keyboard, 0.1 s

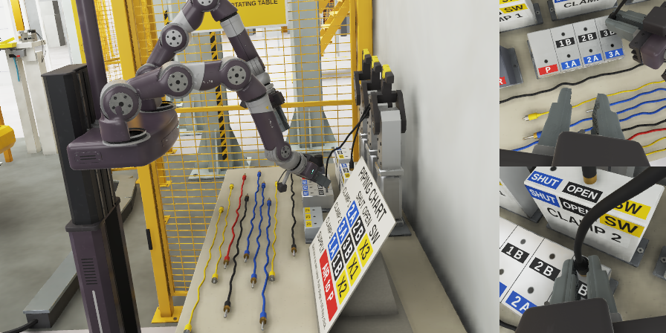R 190 609 1625, 65 65 41, 54 0 -84, 14. L 74 450 1749, 37 91 -21, -46 -2 -89, 25. Base. Camera 702, -3 31 95, 100 8 0

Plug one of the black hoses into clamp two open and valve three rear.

R> a1 f5 x14
